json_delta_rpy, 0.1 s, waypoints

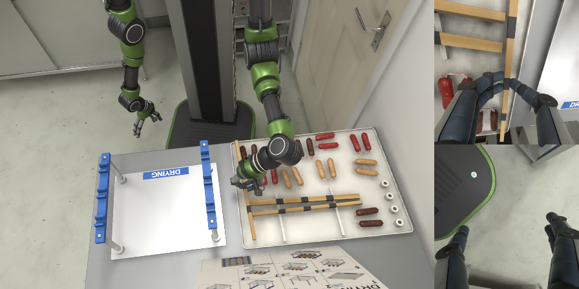R 146 -272 482, 14 -10 -99, 81 -57 17, 126, tips 0 -75 146, 12 74 147, -12 74 147. L 541 244 822, 4 -16 -99, 26 -95 16, 6, tips 0 12 145, 12 -11 147, -12 -11 147. Base. Camera 959 277 1820, -49 -13 -87, -15 99 -6

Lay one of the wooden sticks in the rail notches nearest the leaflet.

{"right": {"position": {"x": 0.0, "y": 0.1, "z": 0.0}, "rotation": {"roll": -0.1, "pitch": -0.2, "yaw": -0.3}, "thumb": {"thumb_x": 0.0, "thumb_y": 0.1, "thumb_z": 0.0}, "index": {"index_x": 0.0, "index_y": -0.1, "index_z": 0.0}, "middle": {"middle_x": 0.0, "middle_y": -0.1, "middle_z": 0.0}}, "left": {"position": {"x": 4.8, "y": -3.4, "z": 74.2}, "rotation": {"roll": 1.4, "pitch": -2.6, "yaw": -16.2}, "grip": 0.00, "thumb": {"thumb_x": 0.0, "thumb_y": -7.6, "thumb_z": -3.1}, "index": {"index_x": 0.0, "index_y": 6.9, "index_z": -2.9}, "middle": {"middle_x": 0.0, "middle_y": 6.9, "middle_z": -2.9}}, "base": {"forward": -0.1, "left": -0.1, "turn_left": 0.0}}
